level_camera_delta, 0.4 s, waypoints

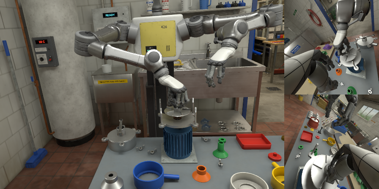R 128 361 851, -2 100 0, 78 1 -62, 3, tips 18 38 122, 18 67 124, 7 47 74, -11 44 66. L 295 261 857, 0 100 0, 77 0 64, 40, tips 14 -23 134, 26 -78 135, 7 -79 135, -11 -43 71. Base. Camera 602, -2 32 95, 100 7 0

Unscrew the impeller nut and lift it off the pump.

R502499500501431499497t501508497i502489496m500500495r500501496 L502500500500501500499t500501500i500500500m500499500r500500500 B500500499
